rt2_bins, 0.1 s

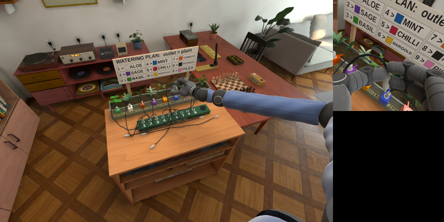R 954 -192 291, 84 43 -33, 53 -78 34, 0, tips 0 -13 159, 15 6 158, -15 11 160. Base. Camera 136 -20 920, 68 -9 -73, -14 -99 0

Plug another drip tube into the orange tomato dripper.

0 135 139 117 138 128 126 255 128 128 128 128 128 128 128 128 128 128 128 128
